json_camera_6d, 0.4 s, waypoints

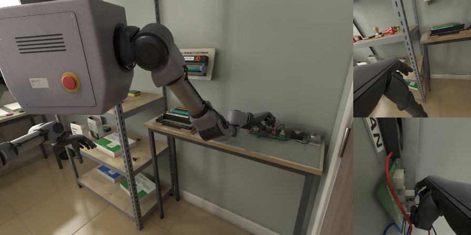R 500 62 1009, 77 60 -20, 60 -60 53, 0, tips 10 35 107, 22 57 111, 5 45 64, -12 43 57, -28 40 52. L -430 172 954, 44 82 36, -10 45 -89, 96, tips 15 12 123, 26 -105 124, 5 -106 125, -16 -106 122, -40 -102 103. Base. Camera 503, -7 -92 -38
{"right": {"position": [0.500, 0.062, 1.009], "rotation": [-0.203, 0.529, 0.824, 0.603, -0.595, 0.531], "gripper": 0.000, "thumb": [0.010, 0.035, 0.107], "index": [0.022, 0.057, 0.111], "middle": [0.005, 0.045, 0.064], "ring": [-0.012, 0.043, 0.057], "little": [-0.028, 0.040, 0.052]}, "left": {"position": [-0.430, 0.172, 0.954], "rotation": [0.891, -0.355, -0.282, -0.104, 0.445, -0.889], "gripper": 0.096, "thumb": [0.015, 0.012, 0.123], "index": [0.026, -0.105, 0.124], "middle": [0.005, -0.106, 0.125], "ring": [-0.016, -0.106, 0.122], "little": [-0.040, -0.102, 0.103]}, "base": [0.000, 0.000, 0.000]}

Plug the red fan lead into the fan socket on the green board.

{"right": {"position": [0.500, 0.061, 1.008], "rotation": [-0.204, 0.533, 0.821, 0.603, -0.592, 0.534], "gripper": 0.008, "thumb": [0.017, 0.030, 0.109], "index": [0.023, 0.064, 0.109], "middle": [0.005, 0.044, 0.073], "ring": [-0.011, 0.040, 0.067], "little": [-0.027, 0.038, 0.060]}, "left": {"position": [-0.431, 0.172, 0.953], "rotation": [0.892, -0.355, -0.282, -0.104, 0.445, -0.890], "gripper": 0.096, "thumb": [0.015, 0.012, 0.123], "index": [0.026, -0.105, 0.124], "middle": [0.005, -0.106, 0.125], "ring": [-0.016, -0.106, 0.122], "little": [-0.040, -0.102, 0.103]}, "base": [0.000, 0.000, 0.000]}
